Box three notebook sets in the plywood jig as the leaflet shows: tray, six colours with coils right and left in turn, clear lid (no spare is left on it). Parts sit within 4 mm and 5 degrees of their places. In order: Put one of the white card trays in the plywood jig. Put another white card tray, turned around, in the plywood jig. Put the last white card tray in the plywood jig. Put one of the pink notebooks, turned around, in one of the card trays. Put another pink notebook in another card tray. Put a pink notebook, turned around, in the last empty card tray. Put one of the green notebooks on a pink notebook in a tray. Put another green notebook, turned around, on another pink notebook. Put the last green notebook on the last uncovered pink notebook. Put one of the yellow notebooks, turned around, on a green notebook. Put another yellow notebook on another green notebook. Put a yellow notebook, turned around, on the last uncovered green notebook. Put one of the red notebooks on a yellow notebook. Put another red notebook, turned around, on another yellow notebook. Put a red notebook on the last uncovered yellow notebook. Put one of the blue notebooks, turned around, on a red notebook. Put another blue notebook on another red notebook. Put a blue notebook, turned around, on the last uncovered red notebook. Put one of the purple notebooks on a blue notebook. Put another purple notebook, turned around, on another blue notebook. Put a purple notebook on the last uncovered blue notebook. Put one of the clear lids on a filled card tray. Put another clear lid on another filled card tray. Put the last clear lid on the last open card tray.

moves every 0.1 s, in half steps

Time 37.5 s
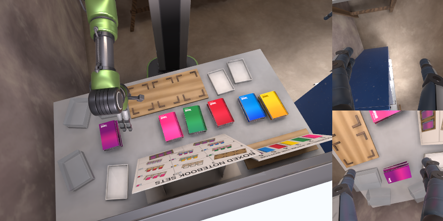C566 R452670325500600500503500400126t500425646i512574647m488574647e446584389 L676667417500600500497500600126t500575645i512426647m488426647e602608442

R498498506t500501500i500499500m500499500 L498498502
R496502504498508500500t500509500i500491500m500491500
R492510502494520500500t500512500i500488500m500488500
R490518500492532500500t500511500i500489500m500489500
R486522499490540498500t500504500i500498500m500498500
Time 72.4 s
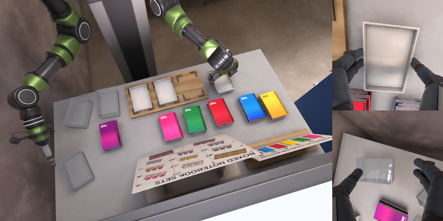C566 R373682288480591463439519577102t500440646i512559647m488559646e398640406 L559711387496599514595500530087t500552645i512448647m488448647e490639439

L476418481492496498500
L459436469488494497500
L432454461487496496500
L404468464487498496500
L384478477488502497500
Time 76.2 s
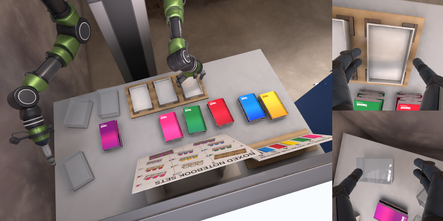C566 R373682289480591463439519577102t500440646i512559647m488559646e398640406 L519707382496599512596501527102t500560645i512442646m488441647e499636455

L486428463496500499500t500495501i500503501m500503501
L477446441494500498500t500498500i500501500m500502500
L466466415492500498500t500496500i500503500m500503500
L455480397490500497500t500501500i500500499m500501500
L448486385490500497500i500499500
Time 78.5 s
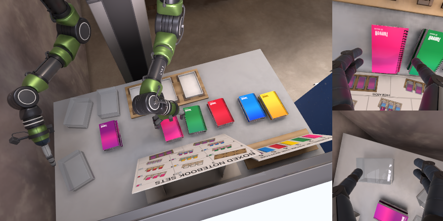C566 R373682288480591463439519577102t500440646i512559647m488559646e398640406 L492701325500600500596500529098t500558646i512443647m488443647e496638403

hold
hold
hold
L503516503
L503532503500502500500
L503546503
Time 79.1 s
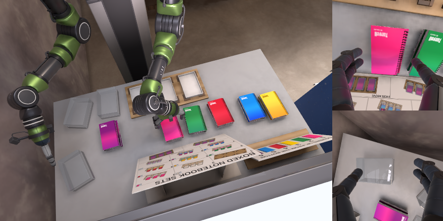C566 R373682288480591463439519577102t500440646i512559647m488559646e398640406 L492702325500600500596499528098t500558646i512443647m488443647e496638404

L501548502
L501544502
L501534502
L501522502
hold
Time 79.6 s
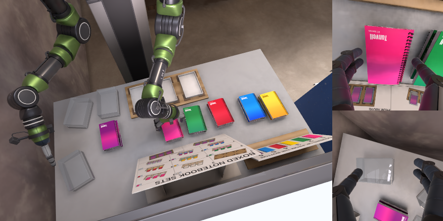C566 R373682288480591463439519577102t500440646i512559647m488559646e398640406 L493711325500600501596499528098t500558646i512443647m488443647e495638402

hold
Lt500496500i500504500m500503500
Lt500488500i500512500m500511500
Li500512500
Lt500489500i500512500m500511500
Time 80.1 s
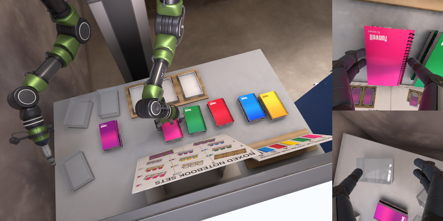C566 R373682288480591463439519577102t500440646i512559647m488559646e398640406 L493711325500600500596500528080t500549646i512452646m488452647e495638402

Lt500500499i500501500m500499500
Lt500495500i500504500m500502500
Lt500489500i500508500m500506500
Lt500485500i500511500m500510500
hold
Lt500486499i500513500m500512500
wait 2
L499474502m500511499
L499450502498498501500
L496434507492488506500
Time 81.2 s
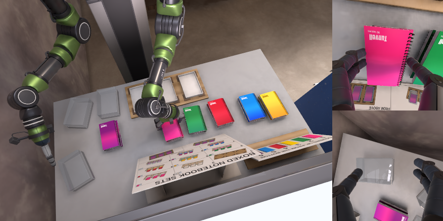C566 R373682288480591463439519577102t500440646i512559647m488559646e398640406 L493708325500600500596500528078t500547645i512452647m488452647e495638403

L492434514484474512500
L484452525475454520500
L478474531470436525500
L472492540468422530500
L465500542468414530500
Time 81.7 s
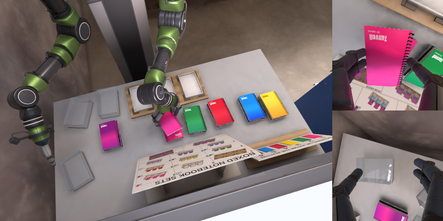C566 R373682289480591463439519577102t500440646i512559647m488559646e398640406 L489700329490598481581518556078t500547645i512452647m488452647e498640414

L459500546474406532500
L457500548480404532500
L454498551491400531500
L451496552500400529500
L453494553509400526500
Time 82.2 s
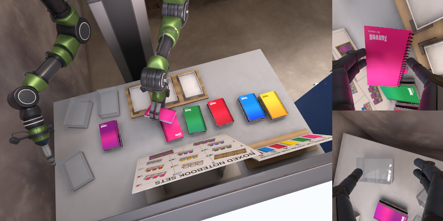C566 R373682289480591463439519577102t500440646i512559647m488559646e398640406 L480700338491592461524540589078t500547645i512453647m488452647e501641427

L453494553518400524500
L455494556525400520500
L453492555528400519500
L451488554528400517500
L449488554527400516500
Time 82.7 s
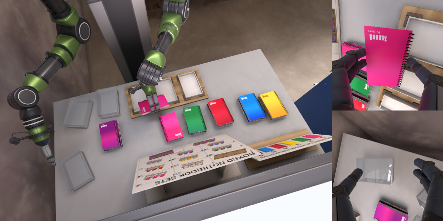C566 R373682288480591463439519577102t500440646i512559647m488559646e398640406 L470698348502596473455525586078t500547645i512453647m488452647e502641431

L448488551521400514500
L446488549513398514500
L452488544504396514500
L456490543498396514500
L464492539491398516500
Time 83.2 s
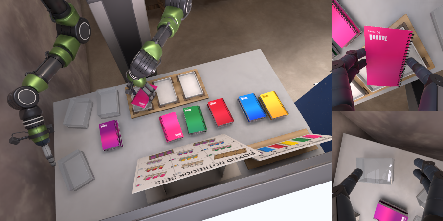C566 R373682288480591463439519577102t500440646i512559647m488559646e398640406 L461697357508599485410514542078t500547645i512453647m488452647e507640439

L469496535485404516500
L475504528482418520500
L479516521480434519500
L488532513483454516500
L493544508488472511500
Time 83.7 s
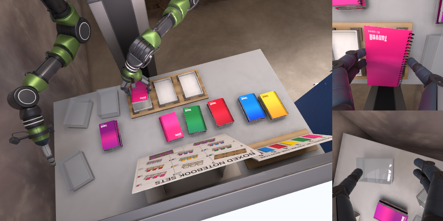C566 R373682289480591463439519577102t500440646i512559647m488559646e398640406 L455698363507598479402502480078t500547645i512453647m488452647e517636449

L496536505494486507500
hold
L499508502
hold
hold
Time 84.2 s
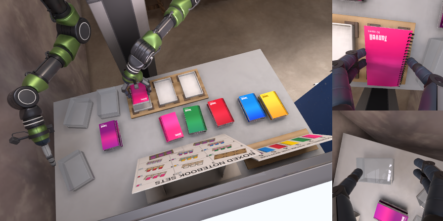C566 R373682289480591463439519577102t500440646i512559647m488559646e398640406 L454703363505597477403499474078t500547645i512453647m488452647e518636450

hold
hold
L502516501498500499500
L502534501496498499500
L499542502
L499538502t500489499i500509499m500508500
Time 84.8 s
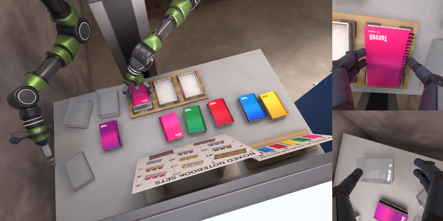C566 R373682289480591463439519577102t500440646i512559647m488559646e398640406 L455708363506597476404499473078t500547645i512453647m488452647e518636449

L499524502t500496500i500503500m500503500
Lt500501500i500499500m500499500
Lt500502500i500498500m500498500
Lt500503500i500497500m500497500
Lt500504500i500496500m500495500
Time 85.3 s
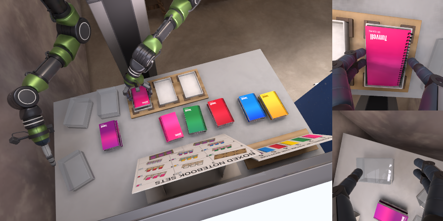C566 R373682289480591463439519577102t500440646i512559647m488559646e398640406 L454710363506597476404499473083t500550645i512450646m488450647e518636449

Lt500506500i500496500m500494500
Lt500504500
Lm500499500
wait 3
L500476500
L500454500
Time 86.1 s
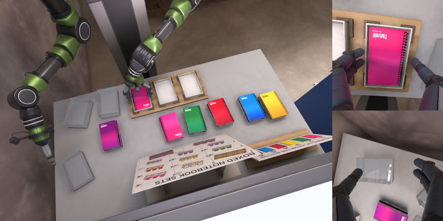C566 R373682289480591463439519577102t500440646i512559647m488559646e398640406 L455710363506597476404499473091t500555645i512447647m488446647e518636449

L504432495502498499500
L510428486506498500500t500503500i500496500m500497500
L522440469511496499500
L533458451515494500500i500497500m500498500
L550478429519492499500
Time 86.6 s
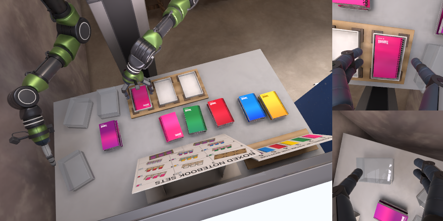C566 R373682289480591463439519577102t500440646i512559647m488559646e398640406 L457698359506598480404501472097t500557645i512443647m488443647e515637449

L564490415518492501500
L576496403518494501500
L583500399516498503500
L590502399514500502500
L592504400512502503500
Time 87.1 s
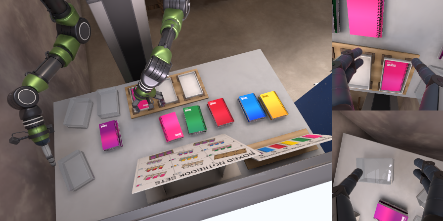C566 R373682288480591463439519577102t500440646i512559647m488559646e398640406 L472697340505600493405503469097t500558645i512443647m488443647e503640434

L593504402510502503500
L594504407507504504500
L587506417505504504500
L577510429505504506500
L557520448503504503500
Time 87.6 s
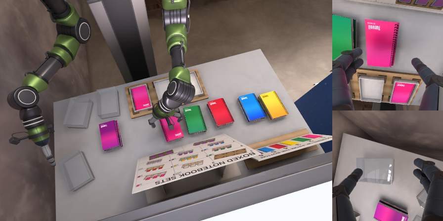C566 R373682288480591463439519577102t500440646i512559647m488559646e398640406 L490699322501600499404501471097t500558645i512443647m488443647e502640414

L537528467503504503500
L520524483
hold
L502504499
hold
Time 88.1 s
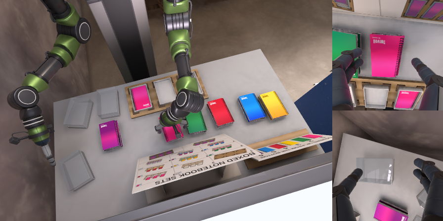C566 R373682289480591463439519577102t500440646i512559647m488559646e398640406 L495703317500600500404500473097t500558645i512443647m488443647e503639408

hold
L501500502
hold
L501500502
L501502502
hold
L501500502
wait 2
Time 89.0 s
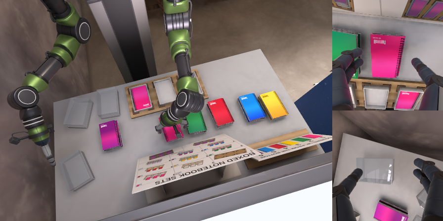C566 R373682288480591463439519577102t500440646i512559647m488559646e398640406 L495703317500600500404500473097t500558645i512443647m488443647e503639408

L496512513500498500500
L493526525498496499500
L492540529
L493548525
L496546515500498500500
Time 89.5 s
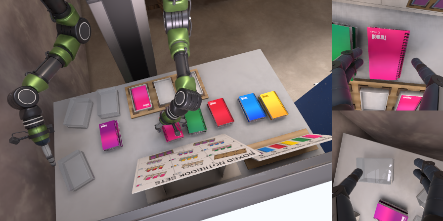C566 R373682289480591463439519577102t500440646i512559647m488559646e398640406 L494710321500600500404500471097t500558645i512443647m488443647e502640411

L498538508
L501524504
hold
hold
L499500502t500496500i500504500m500504500
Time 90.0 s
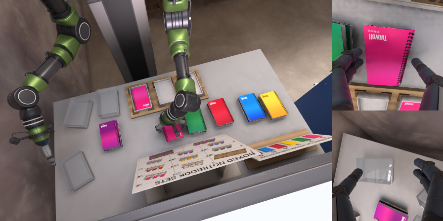C566 R373682288480591463439519577102t500440646i512559647m488559646e398640406 L494714322500600500404500470097t500557645i512443647m488443647e502640411

Lt500488500i500512500m500512500
Lt500488500i500512500m500512500
Lt500488500i500512500m500512500
Lt500498500i500501500m500501500
Lt500492500i500504500m500505500
Lt500487500i500508500m500509500
Lt500486499i500510500
Lt500485499i500512500m500512500
Lm500513500
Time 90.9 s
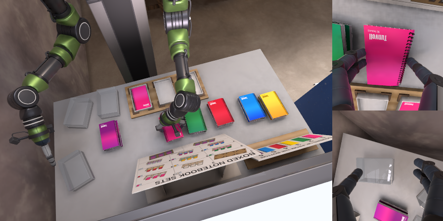C566 R373682288480591463439519577102t500440646i512559647m488559646e398640406 L494714322500600500405500470078t500547645i512452647m488452647e502640411

Li500513500
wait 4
L499498502
hold
hold
L499472502
L499446502
L499424510
L497418526
L491434552
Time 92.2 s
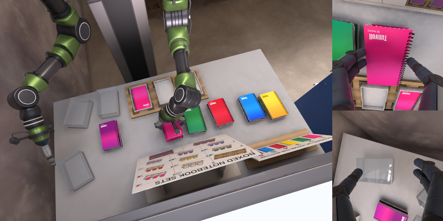C566 R373682288480591463439519577102t500440646i512559647m488559646e398640406 L493704323500600500405500470078t500547645i512452647m488452647e502640414

L487454580498500501500
L483470608
L481478628
L480482640496500499500
L481486644494502498500
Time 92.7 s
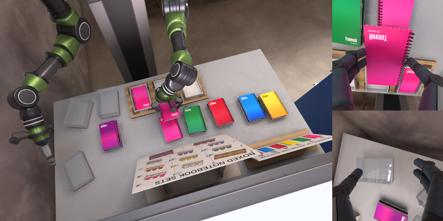C566 R373682289480591463439519577102t500440646i512559647m488559646e398640406 L490697343500600498405499470078t500547645i512452647m488452647e500640436

L483488643487502496500
L484492635481504494500
L488504613475504493500
L494518586473504492500
L498536556477504493500
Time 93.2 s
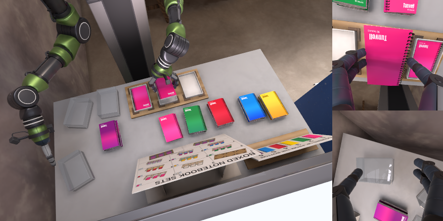C566 R373682289480591463439519577102t500440646i512559647m488559646e398640406 L487697368504599485404499473078t500547645i512452647m488452647e500631467

L501548532
L502540515493502496500
hold
hold
hold
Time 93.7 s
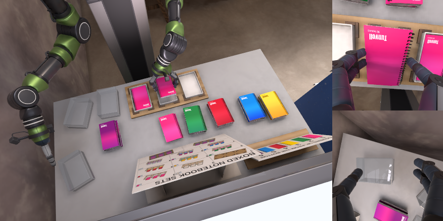C566 R373682289480591463439519577102t500440646i512559647m488559646e398640406 L487703372506597478403500474078t500547645i512452647m488452647e501628472

hold
hold
L501518502
L501536502502498501500
L499544502
L499538502t500490500i500509500m500509500
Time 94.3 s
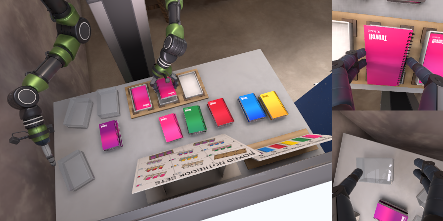C566 R373682289480591463439519577102t500440646i512559647m488559646e398640406 L487707372506598479404501473078t500547645i512452647m488452647e501629471

L499524502t500496500i500503500m500503500
L499512502t500501500i500499500m500499500
Lt500502500i500498500m500498500
Lt500503500i500497500m500497500
Lt500504500i500496500m500496500
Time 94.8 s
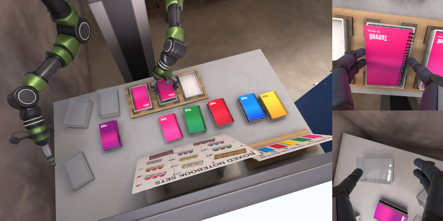C566 R373682289480591463439519577102t500440646i512559647m488559646e398640406 L487711372506598479404500473083t500550645i512450647m488450647e501629470

Lt500506500i500495500m500494500
Li500497500m500497500
hold
Lt500501500
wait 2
L500476500
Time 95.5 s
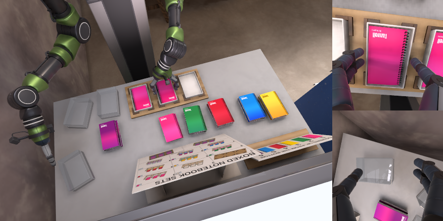C566 R373682289480591463439519577102t500440646i512559647m488559646e398640406 L487710372506598479404500473092t500555645i512446647m488446647e501629470

L501450498
L501430490501500502500
L502426478505500504500t500503500i500497500m500497500
L505442454509498505500
L508464429513498504500
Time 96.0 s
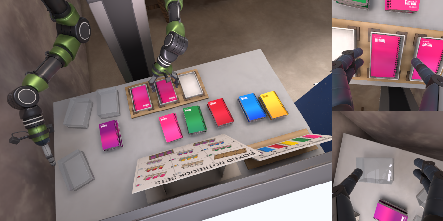C566 R373682289480591463439519577102t500440646i512559647m488559646e398640406 L487699369505598481404499473096t500557646i512444647m488444647e500630469

L512482401515498504500
L516494380517498505500
L518498366515498504500
L522502361515498504500
L522502359513498504500
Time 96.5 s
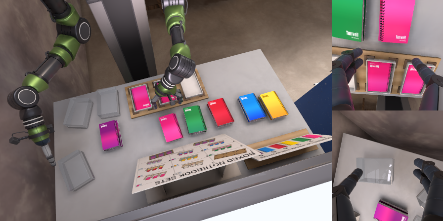C566 R373682288480591463439519577102t500440646i512559647m488559646e398640406 L490698346502600492404499472097t500558645i512444647m488443647e500639441

L524504361512498503500
L522504373510500503500
L520508389508500502500
L513518418
L509528448502500501500
